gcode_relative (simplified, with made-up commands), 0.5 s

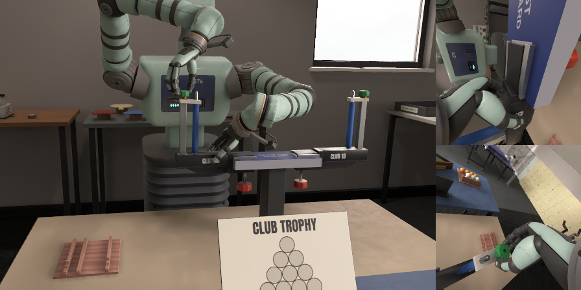R 503 -64 399, 0 0 -100, 55 -83 0, 25, tips 12 18 104, 18 57 106, 3 54 105. L 495 18 221, -1 -67 -75, 100 -1 0, 34, tips 14 -12 105, 18 -59 105, 5 -59 106. Base. Camera 1562 -181 498, -96 19 -22, 19 98 2

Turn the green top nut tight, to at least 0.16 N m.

T1 G91 G1 X0.0 Y0.2 Z-1.0 A0.2 B0.2 C44.9 S37.0
T1 M100 (thumb) 0.6 -4.5 0.2
T1 M100 (index) 0.0 6.9 0.1
T1 M100 (middle) -0.1 8.1 0.2
T2 G91 G1 X-0.2 Y-0.1 Z0.1 A0.0 B0.0 C0.0 S19.2
